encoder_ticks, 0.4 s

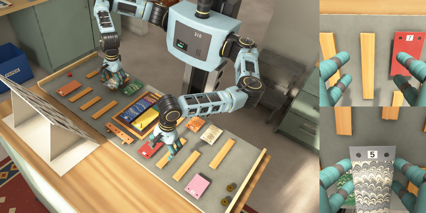R joints 113 53 -112 114 101 -82 143, 433 -204 83, 0 -1 -100, 8 -100 1, 53, tips 18 -35 131, 19 35 131, -19 35 131, -19 -35 131. L joints 91 35 -88 70 -90 93 -54, 578 217 82, 0 0 -100, 1 -100 0, 63, tips 19 40 131, 19 -39 131, -19 -39 131, -19 39 131. Torso joints 655. Base. Camera 1044 506 862, -57 -40 -71, -63 78 6
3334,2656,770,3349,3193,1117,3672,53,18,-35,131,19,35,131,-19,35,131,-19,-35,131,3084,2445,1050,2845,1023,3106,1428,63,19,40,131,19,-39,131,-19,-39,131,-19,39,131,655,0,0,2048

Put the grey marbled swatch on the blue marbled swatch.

3286,2417,813,3202,3232,1149,3780,38,18,-27,130,19,22,129,-19,22,129,-19,-22,129,3082,2446,1050,2847,1023,3104,1429,63,19,40,131,19,-40,131,-19,-40,131,-19,40,131,656,0,0,2048
